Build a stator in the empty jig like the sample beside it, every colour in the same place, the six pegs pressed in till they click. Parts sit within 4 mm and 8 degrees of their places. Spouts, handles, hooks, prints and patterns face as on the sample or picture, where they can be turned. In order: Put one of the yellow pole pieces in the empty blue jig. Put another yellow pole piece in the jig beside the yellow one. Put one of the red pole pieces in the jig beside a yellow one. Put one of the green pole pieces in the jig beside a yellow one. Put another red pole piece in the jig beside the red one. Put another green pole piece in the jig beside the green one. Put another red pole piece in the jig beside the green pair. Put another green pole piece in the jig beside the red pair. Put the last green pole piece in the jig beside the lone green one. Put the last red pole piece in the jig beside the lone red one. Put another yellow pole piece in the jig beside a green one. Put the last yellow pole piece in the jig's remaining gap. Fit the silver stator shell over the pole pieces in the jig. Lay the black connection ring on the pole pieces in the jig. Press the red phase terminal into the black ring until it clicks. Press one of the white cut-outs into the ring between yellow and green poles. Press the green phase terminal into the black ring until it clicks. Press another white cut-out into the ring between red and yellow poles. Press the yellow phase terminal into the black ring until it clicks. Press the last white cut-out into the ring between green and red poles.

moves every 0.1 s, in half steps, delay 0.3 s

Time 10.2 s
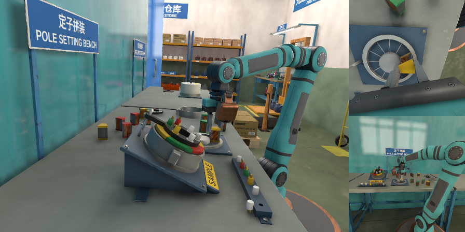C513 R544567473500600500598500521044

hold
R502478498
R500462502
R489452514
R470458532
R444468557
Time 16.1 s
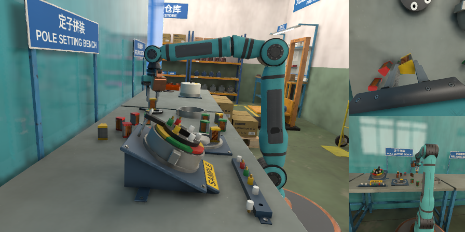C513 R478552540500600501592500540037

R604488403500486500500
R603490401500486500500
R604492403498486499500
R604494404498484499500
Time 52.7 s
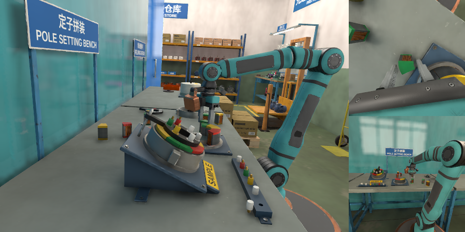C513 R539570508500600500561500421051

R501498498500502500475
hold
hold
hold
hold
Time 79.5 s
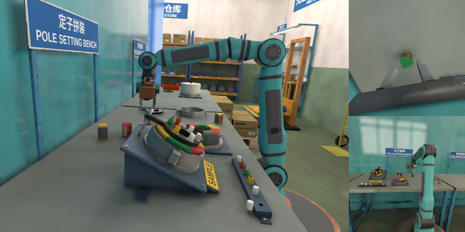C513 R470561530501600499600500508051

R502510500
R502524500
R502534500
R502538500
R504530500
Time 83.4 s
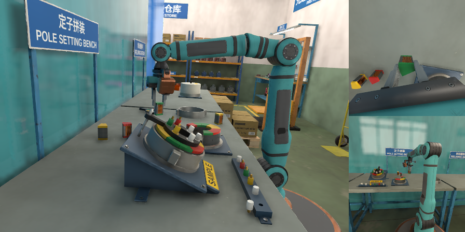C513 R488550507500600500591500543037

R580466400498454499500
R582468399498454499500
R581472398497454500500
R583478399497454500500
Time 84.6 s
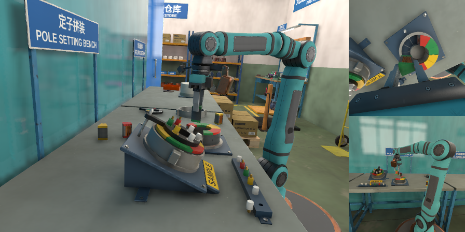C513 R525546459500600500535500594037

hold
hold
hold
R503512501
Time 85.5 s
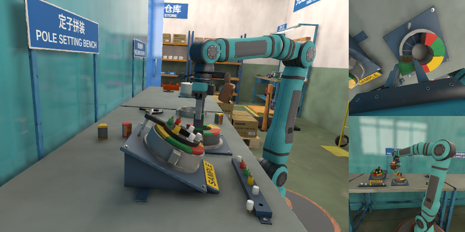C513 R526553458500600500531500595037

R504532501
R503526501
R504522501
R504518501
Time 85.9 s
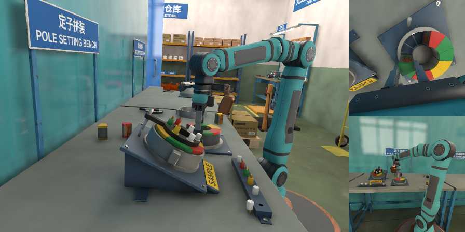C513 R526562458500600500531500595037

R504510499
hold
hold
hold
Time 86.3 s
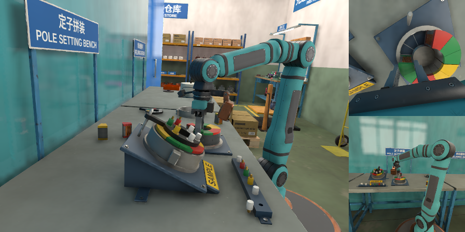C513 R527566458500600500531500595037

R503498501500500500514
hold
hold
hold
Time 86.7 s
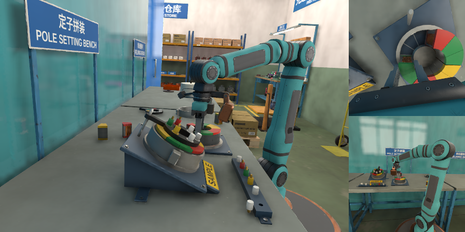C513 R527567458500600500531500595037

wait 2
R503480501
R501460502
R493438504500502500500
R481428506500506500500
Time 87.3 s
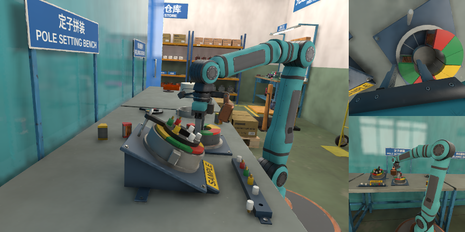C513 R527567458500600500531500595051

R456434514500516500500
R434444522500526500500
R406464529500536500500
R391480534500540500500
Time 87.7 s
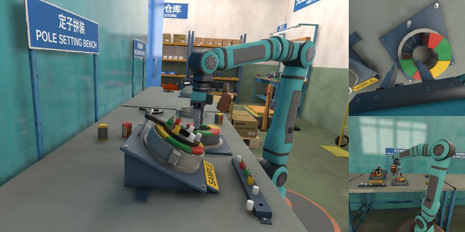C513 R523556459500600500534500594051

R382494536501542502500
R381502537501542502500
R382510538501542502500
R381514538501542502500
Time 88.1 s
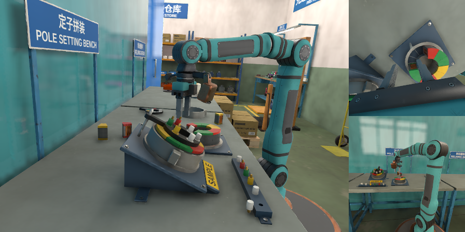C513 R505551464501600500554500584051

R381518539501542502500
R382518539501544501500
R383520537500544500500
R387522536499542502500
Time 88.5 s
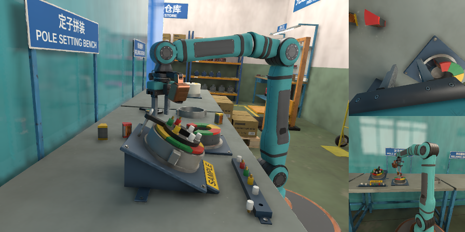C513 R484554471501600500574499567051

R398522532499536502500
R414520528501530503500
R440516521502524501500
R463514514502516501500
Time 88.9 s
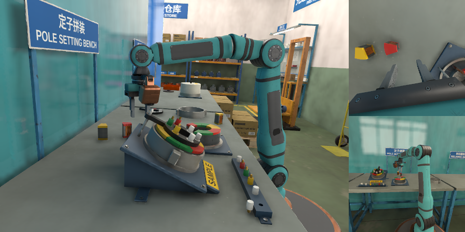C513 R463558477501600499589499546051

R484508508
hold
hold
hold
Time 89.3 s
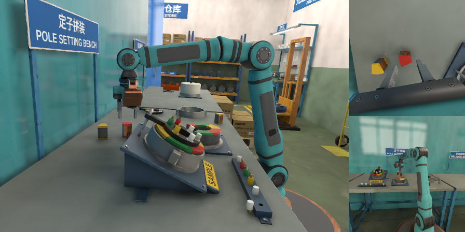C513 R455561480501600500593499536051

R502510501
R503524499
R503534499
R503536499499500502500
R502530501
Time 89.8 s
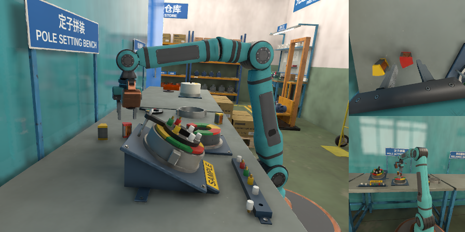C513 R454562480501600500593499536051

R504522501
hold
R502502501
hold
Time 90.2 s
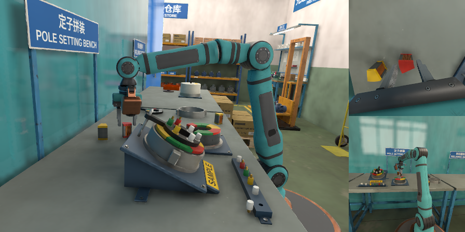C513 R454569480500600500593500536051

hold
R502496501500500500475
hold
hold
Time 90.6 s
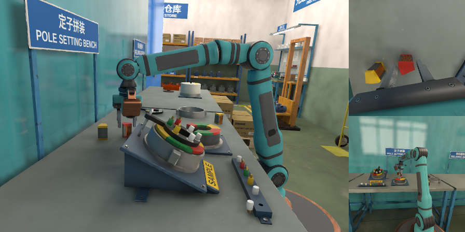C513 R454570480500600500593500536051

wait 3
R506480502
R510460502500502500500
R530434499500510500500
R553420496500516500500
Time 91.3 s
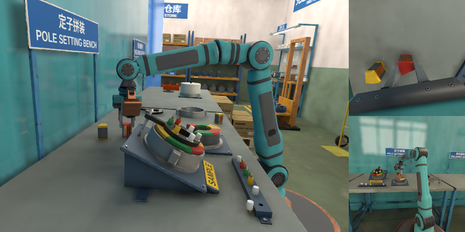C513 R454570480500600500593500536037

R579416492500524500500
R597420492500528500500
R609428490500532500500
R616436489500534500500
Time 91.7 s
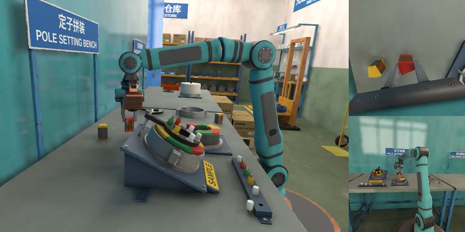C513 R460560479500600500595500530037

R620442490500534500500
R620448490500534500500
R623454490498532500500
R624462489498532500500
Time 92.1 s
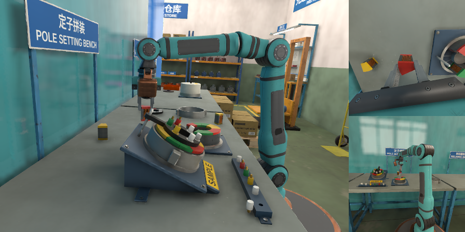C513 R476549478500600500599500513037

R624474487500532500500
R620490489500532500500
R598516490500528500500
R574536495500524500500
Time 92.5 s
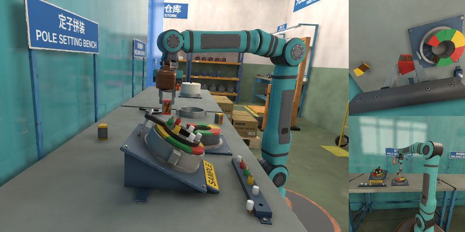C513 R497542476500600500600500493037

R542544497500518500500
R520538499500514498500
R508520500
hold
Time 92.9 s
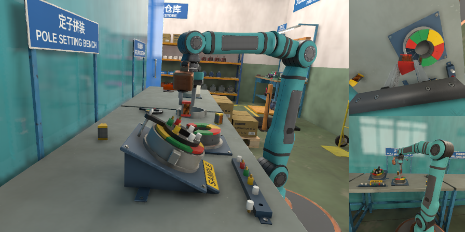C513 R516545474500600500597500474037

hold
hold
R503510501501500502500
R505528503
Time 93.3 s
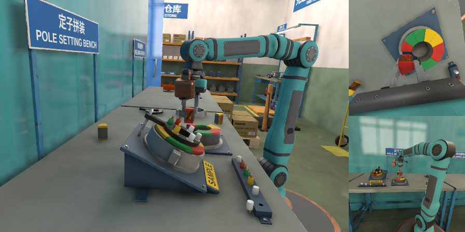C513 R517549473501600500595499469037

R506548504
R506558504
R505554503
R504544501499500503500
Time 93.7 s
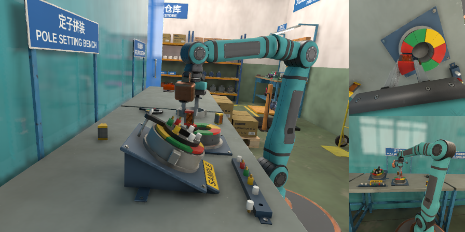C513 R518554474500600500595500469037

R504532501
R503524501
R501520504
R501516504
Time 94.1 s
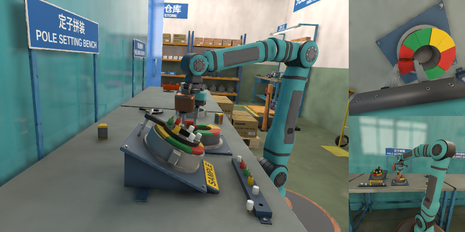C513 R518563474499600500595501469037

R503510503
hold
hold
hold
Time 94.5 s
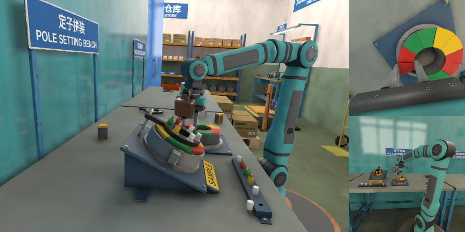C513 R518567474499600500595501469037

R501498502500500500514
hold
hold
hold
hold
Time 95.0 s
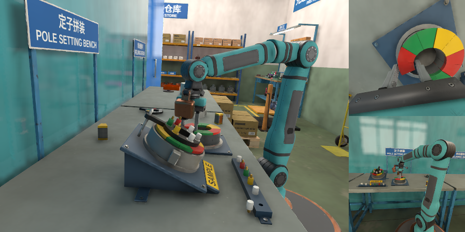C513 R518567474499600500595501469051

hold
R502478499
R502454499
R498422501500504500500
R492404501500510500500
R473402500500520500500
R453416497500528500500
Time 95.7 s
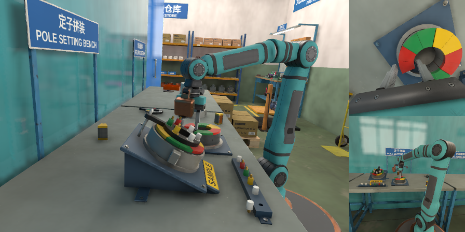C513 R518563474499600500595501469051

R423450495500534500500
R399480494499538498500
R381506495499540498500
R374516494500542500500
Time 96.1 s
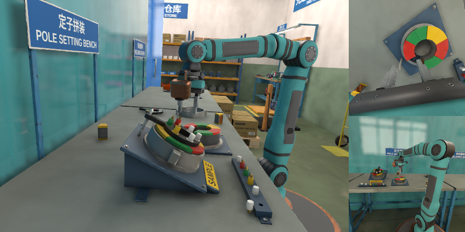C513 R512547474499600500591501458051

R371522494501544502500
R371522493501544502500
R370522494500544500500
R370522495500542500500
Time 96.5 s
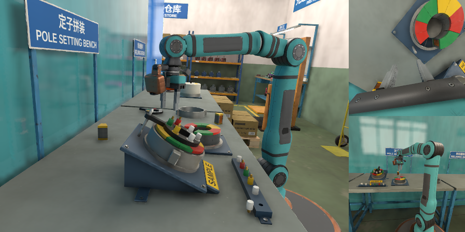C513 R494547473500600499580500439051

R372522495500544500500
R371522495502544501500
R372522494501544503500
R373522493499542502500
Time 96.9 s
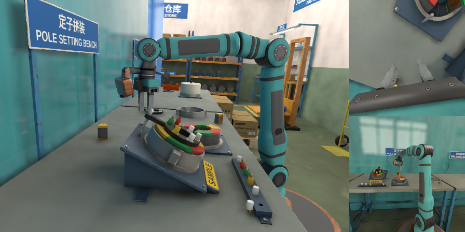C513 R471552472500600500561500420051

R385522494499538502500
R403522496500534500500
R431522498500526500500
R459520499500518500500
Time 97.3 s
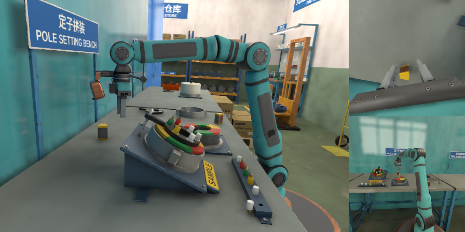C513 R445556470500600500534500406051

R484512500
hold
hold
hold
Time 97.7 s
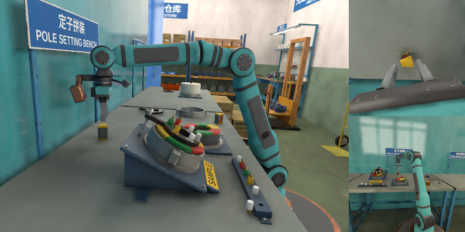C513 R433560470501600500520500402051

R500510500500500502500
R500522500
R500534500
R502536502
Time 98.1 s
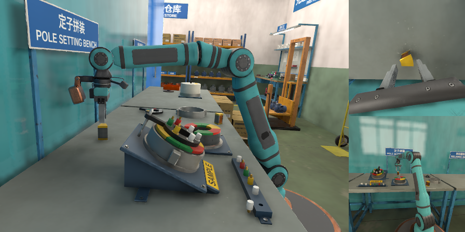C513 R433562470500600500519500402051

R502530502
R504522503
R504510501
hold
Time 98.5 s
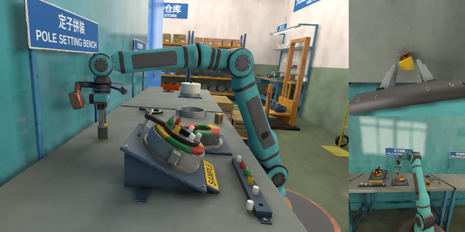C513 R432567470500600500519500402051

hold
hold
R502496500500500500475
hold
hold
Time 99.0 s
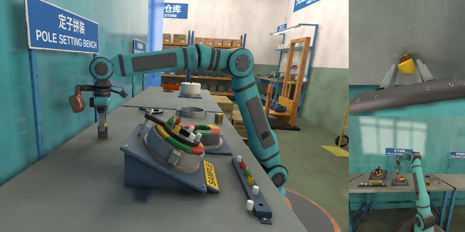C513 R432570470500600500519500402051

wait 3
R510482500
R520466500500502502500
R551448498500510502500
R582438495500520500500
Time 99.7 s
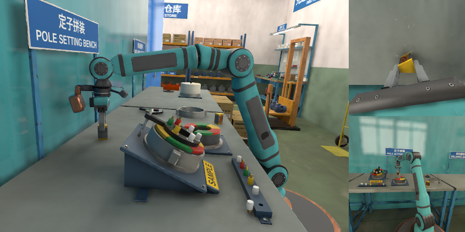C513 R432570470500600500519500402037

R609434493500530500500
R622436491500538500500
R629440492500542500500
R630444490500544500500
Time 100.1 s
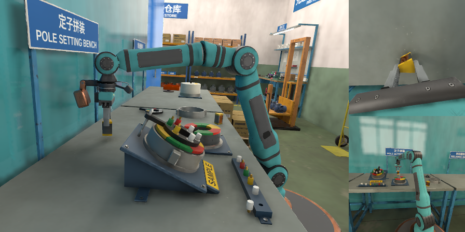C513 R442562469499600500512500401037

R632448491500544498500
R632450490500544498500
R634450491500544498500
R633452490500544500500
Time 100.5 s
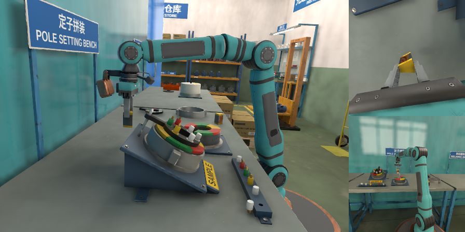C513 R461554467499600500490500401037

R635456489500544500500
R636464489500544500500
R637474490499544498500
R635486491499542498500
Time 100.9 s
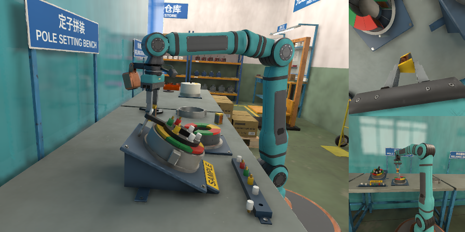C513 R487545465499600500460500408037

R616508491499538498500
R592530493500534500500
R557540496500526500500
R528536498501518499500
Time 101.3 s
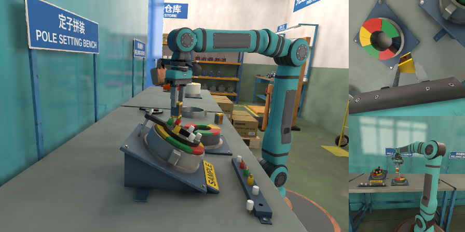C513 R510542463499600500437500422037

R511520500
hold
hold
R501494501499500501500
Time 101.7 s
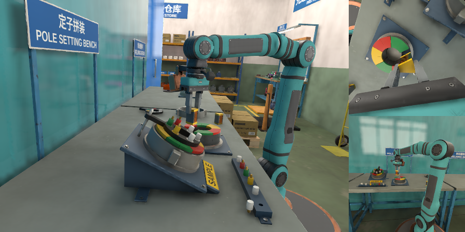C513 R520548463500600501426500432037

R501496501
hold
R503498500
R503510500
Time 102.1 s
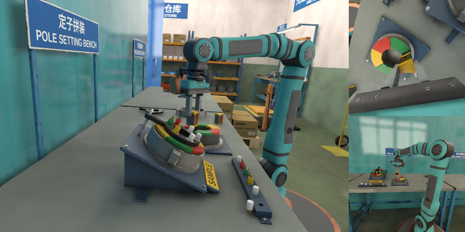C513 R520549462500600501426500433037

R504526501
R504546501
R506558500
R506554500
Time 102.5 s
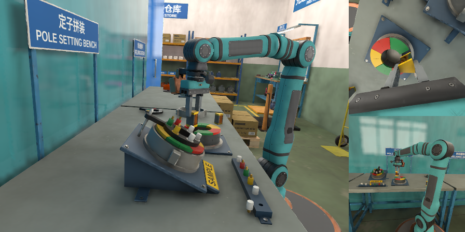C513 R520551462500600501426500433037

R506544500
R504532501
R503526500
R503520500
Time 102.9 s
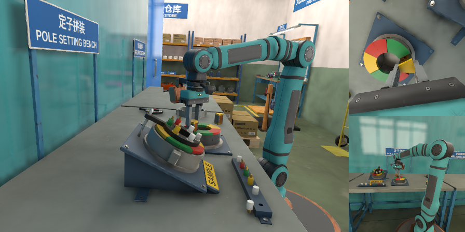C513 R520561462500600501426500433037

R501516499
R503510500
hold
hold
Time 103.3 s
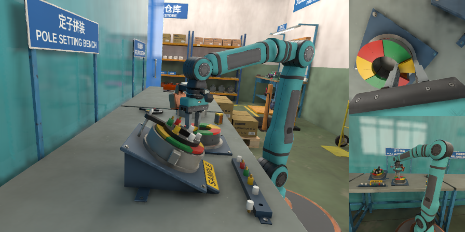C513 R520566462500600500426500433037

R503498500500500500514
hold
hold
hold
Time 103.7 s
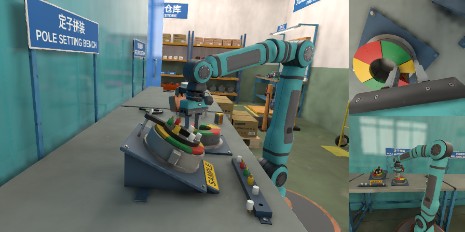C513 R520567462499600500426500433037

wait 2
R501480501
R504460504
R511446518
R519446536500502500500
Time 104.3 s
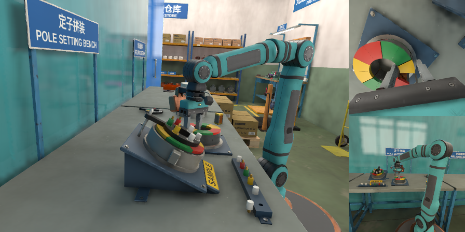C513 R520567462500600501426500433051

R533456568500506500500
R546468595500510500500
R557480614501512501500
R559486619502512501500
